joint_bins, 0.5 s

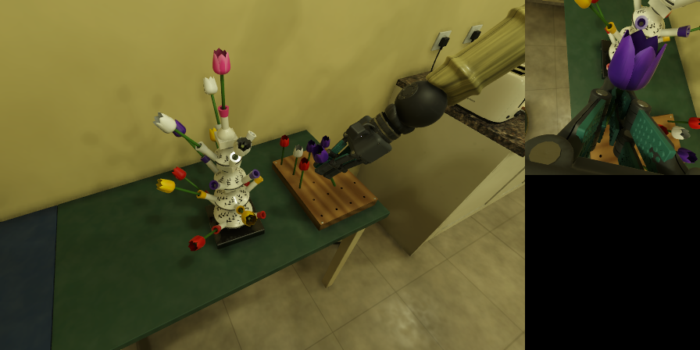R joints 140 26 18 123 33 -1 78, 702 -116 271, 38 48 -79, 86 -50 10, 5. Torso joints 732. Base. Camera 438 276 706, 55 -41 -72, -58 -82 3

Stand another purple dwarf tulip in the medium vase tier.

102 111 183 139 109 226 147 0 128 128 128 128
